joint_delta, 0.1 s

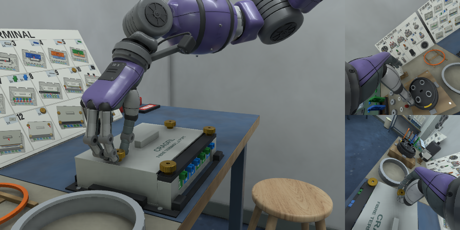R joints 59 24 -67 90 67 -58 -29, 423 35 73, 0 -1 -100, 15 99 -1, 15, tips 15 32 124, 24 63 125, 6 61 125, -10 42 57. L joints 64 91 -57 125 62 -54 43, 411 353 255, 0 0 -100, -100 0 0, 96, tips 15 12 123, 21 -106 124, 4 -106 125, -13 -107 122. Torso joints 512. Base. Camera 156 400 245, 41 -88 -25, -91 -42 -1

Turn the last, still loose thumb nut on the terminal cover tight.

R411498550603212474875485t502512497i498495498m500495498r500500500 L500500500500500500500500 B500500500
